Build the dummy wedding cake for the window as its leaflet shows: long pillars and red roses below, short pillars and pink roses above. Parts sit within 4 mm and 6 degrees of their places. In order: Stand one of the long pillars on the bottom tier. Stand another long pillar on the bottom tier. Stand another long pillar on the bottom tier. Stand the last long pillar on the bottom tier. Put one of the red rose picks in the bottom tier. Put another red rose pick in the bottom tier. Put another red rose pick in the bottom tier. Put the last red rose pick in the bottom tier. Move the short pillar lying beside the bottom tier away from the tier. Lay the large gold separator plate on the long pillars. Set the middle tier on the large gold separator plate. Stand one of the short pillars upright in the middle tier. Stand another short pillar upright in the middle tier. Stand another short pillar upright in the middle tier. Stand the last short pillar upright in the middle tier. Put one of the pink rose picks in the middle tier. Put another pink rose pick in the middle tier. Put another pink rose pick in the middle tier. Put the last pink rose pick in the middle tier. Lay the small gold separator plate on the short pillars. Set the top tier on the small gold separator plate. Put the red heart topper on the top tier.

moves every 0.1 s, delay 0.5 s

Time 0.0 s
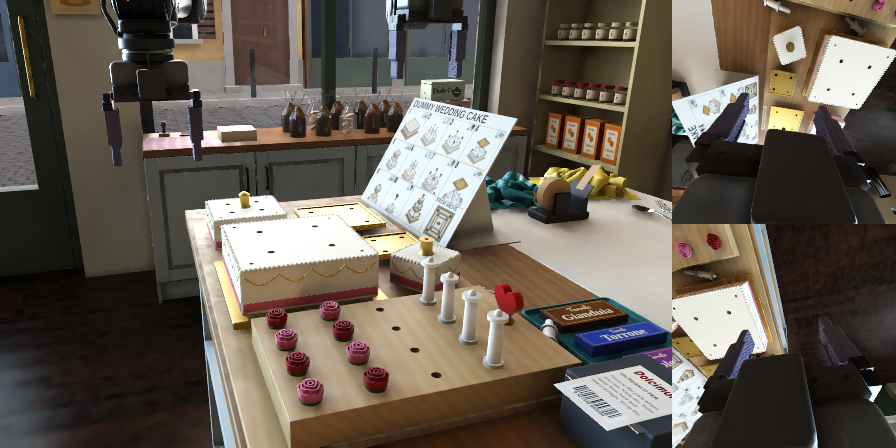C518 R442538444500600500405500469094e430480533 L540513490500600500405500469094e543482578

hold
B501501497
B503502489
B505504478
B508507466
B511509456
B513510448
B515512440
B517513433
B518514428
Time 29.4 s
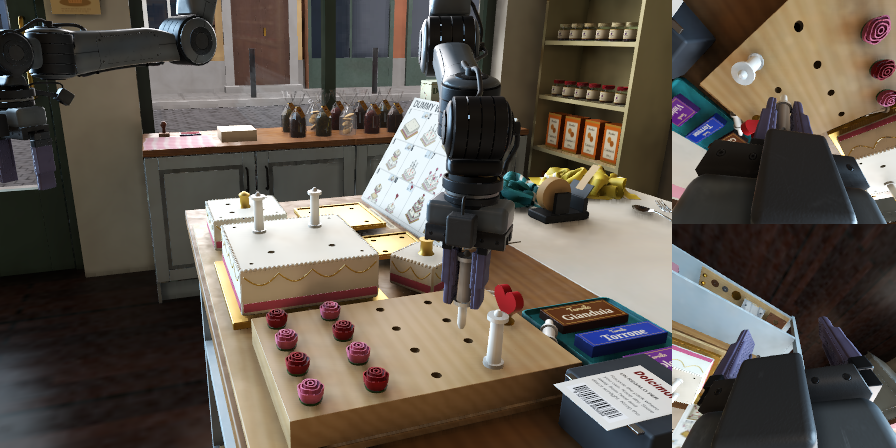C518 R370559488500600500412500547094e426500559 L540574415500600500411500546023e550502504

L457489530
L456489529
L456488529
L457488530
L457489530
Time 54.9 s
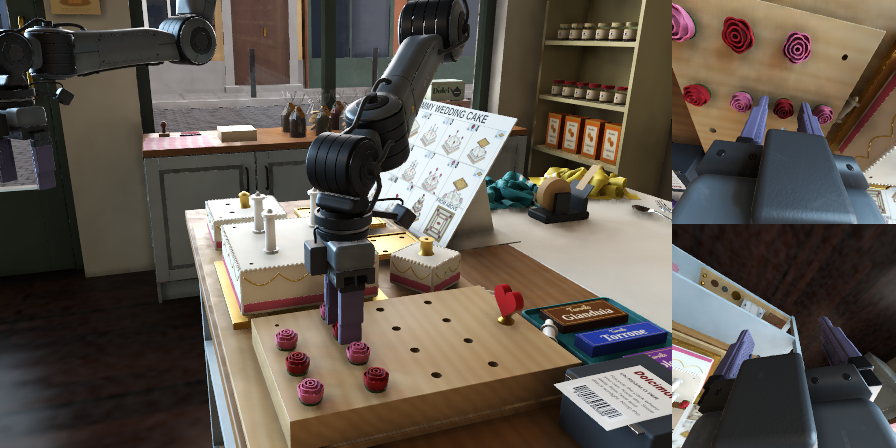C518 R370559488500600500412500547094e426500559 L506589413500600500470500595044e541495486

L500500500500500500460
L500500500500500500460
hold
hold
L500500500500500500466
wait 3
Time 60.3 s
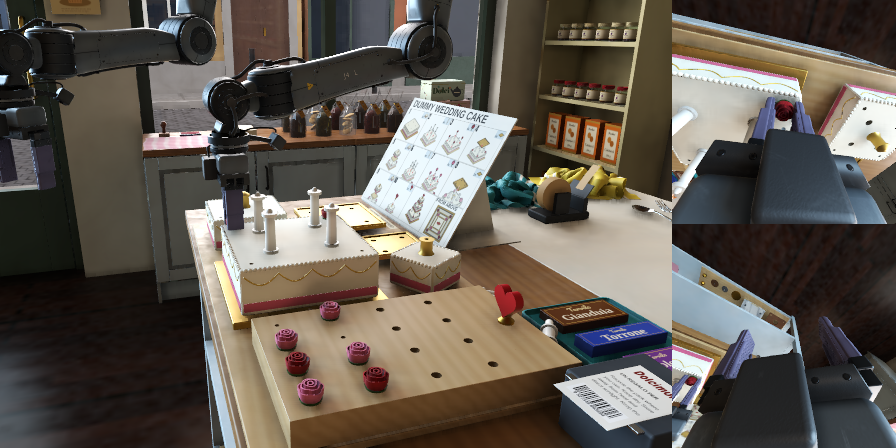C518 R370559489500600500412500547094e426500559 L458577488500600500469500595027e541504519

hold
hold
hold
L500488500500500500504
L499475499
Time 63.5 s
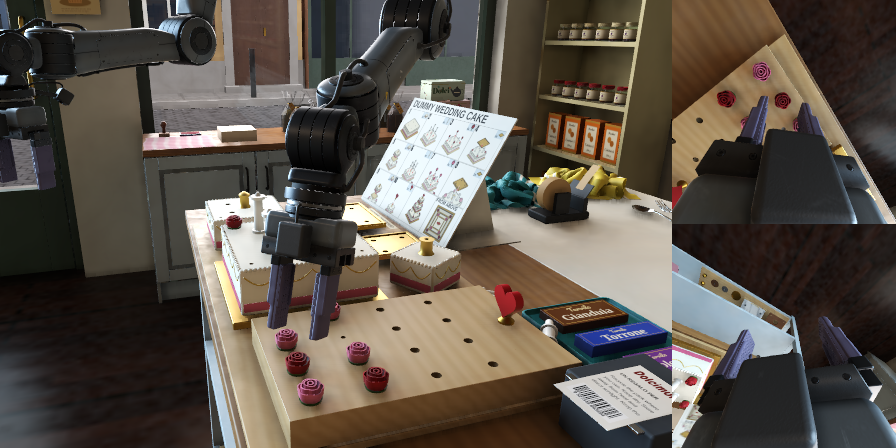C518 R370559488500600500412500547094e426500559 L492577394486596474411500545045e534494487

L500517498
L499519498
L499517498
L499514499
L500511499
L500506499
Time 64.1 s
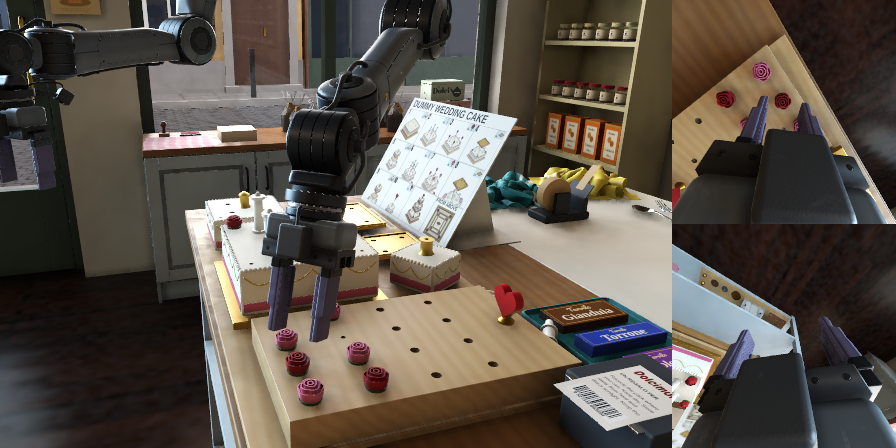C518 R370559489500600500412500547094e426500559 L493580394486596474411500545045e533493484

hold
hold
hold
L500500500500500500460
L500500500500500500460
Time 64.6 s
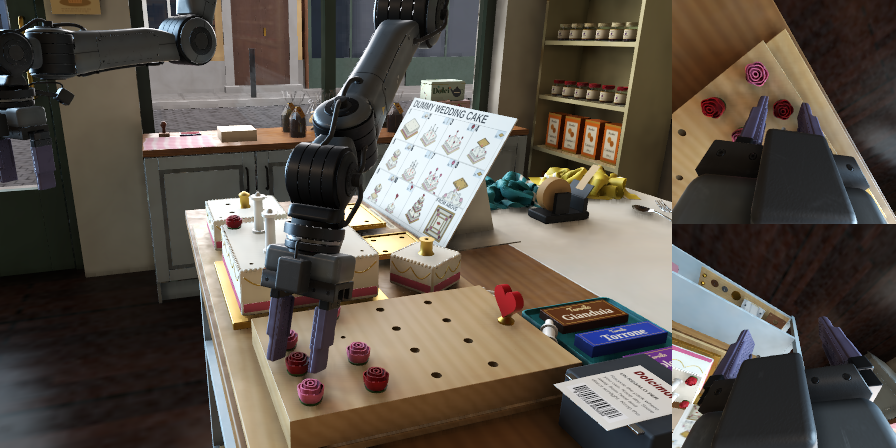C518 R370559489500600500412500547094e426500559 L492588393486596474411500545045e531488478

L500500500500500500460
hold
hold
L500500500500500500462
hold
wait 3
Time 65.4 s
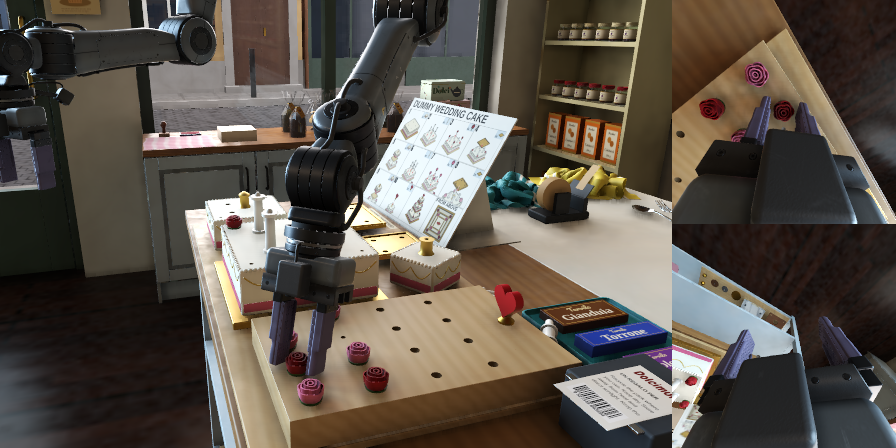C518 R370559489500600500412500547094e426500559 L492588393486595474411500545027e531488478

L500486500
L501472503
L505470517
L510475533
L513481544
L515485549
L515486549
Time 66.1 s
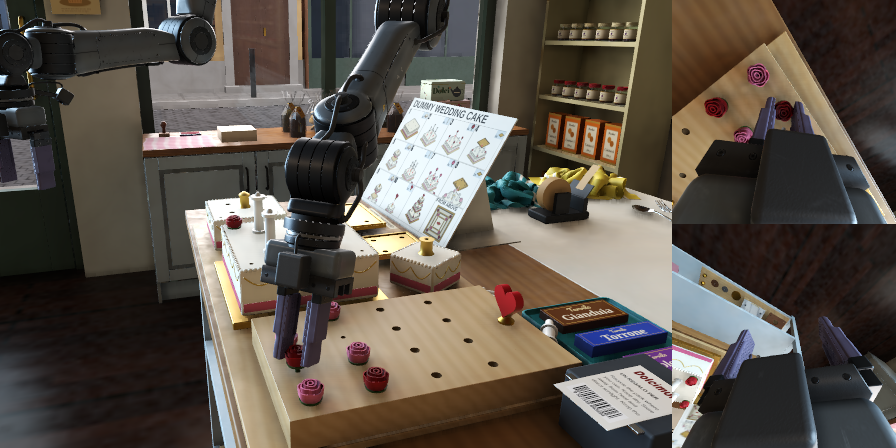C518 R370558488500600500412500547094e426500559 L492582393486595474411500545026e533492484

L515488549
L515488550
L516488550
L516488550
L515489550
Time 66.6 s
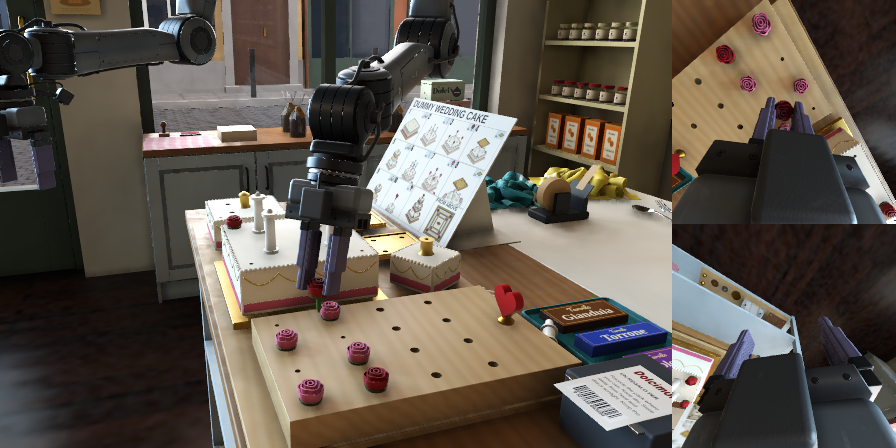C518 R370559489500600500412500547094e426500559 L500571416486595473411500545026e544503512

L515491549
L515496547
L511505535
L506511521
L502508509
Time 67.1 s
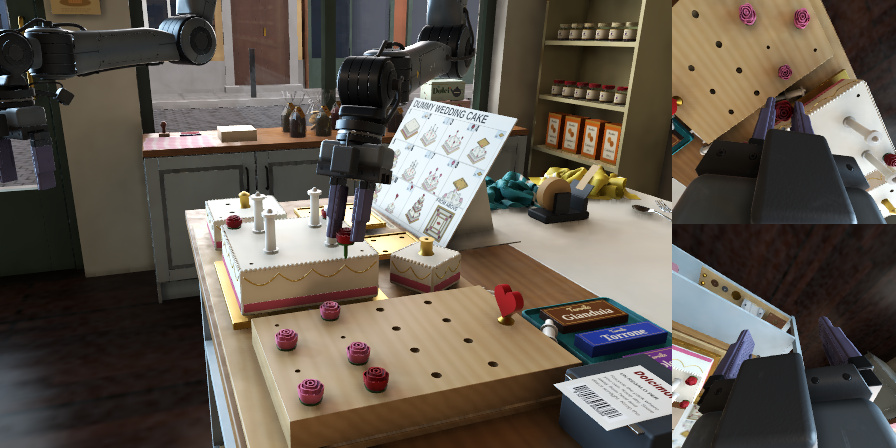C518 R370559489500600500412500547094e426500559 L508564443486595473411500545026e558503537

hold
hold
hold
hold
L500507501501500499500
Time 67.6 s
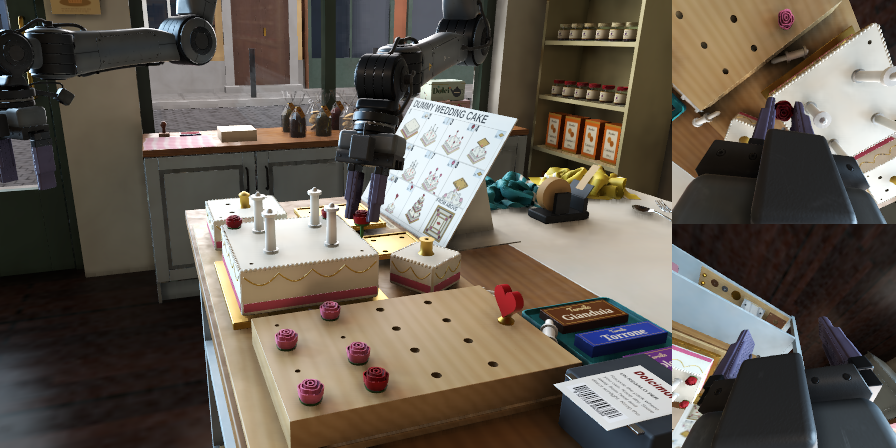C518 R370559489500600500412500547094e426500559 L513565459486595474411500545026e567499550

L501512501
L501512500
L500510500
L500510500
L500511500
L500513501
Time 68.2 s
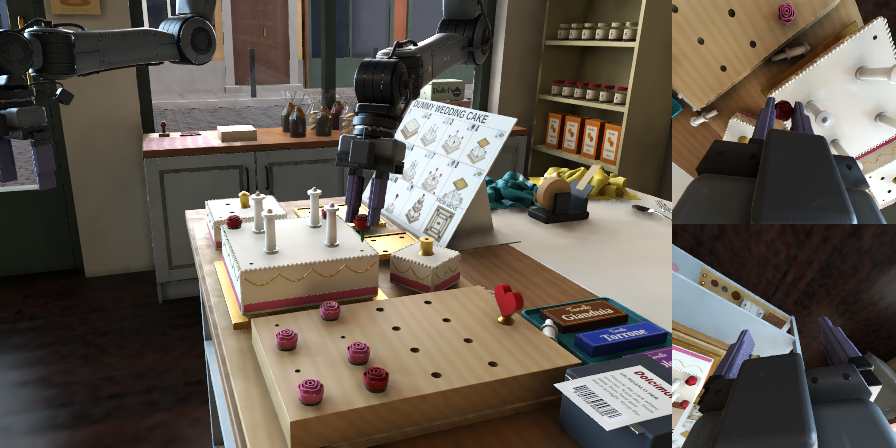C518 R370559488500600500412500547094e426500559 L514568459487596474411500545026e567499549

L500513501
L500508501
hold
hold
L501501501500500500514
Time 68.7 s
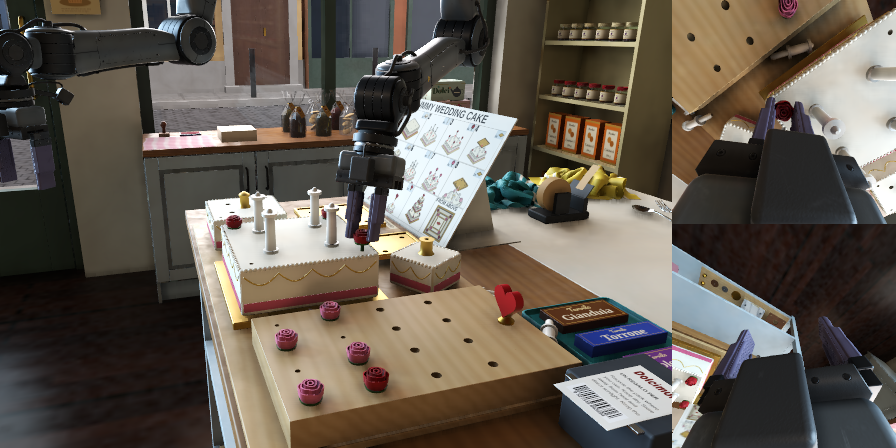C518 R369559488500600500412500547094e426500559 L513574459487596474411500545026e565500549

hold
hold
hold
hold
hold
hold
